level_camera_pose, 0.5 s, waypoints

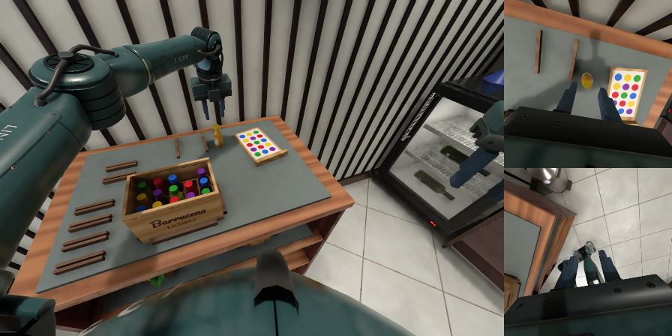R 361 233 194, 0 100 0, 86 0 -50, 40. L -124 320 572, -6 99 16, 94 0 34, 40. Base. Head 5 45. Camera 467, 0 71 71, 100 0 0
R590558299500600500586500450040 L469580393494599516594500534040 B500500500 E500500

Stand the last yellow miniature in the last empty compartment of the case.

L469583394494598517594500534040 E499500
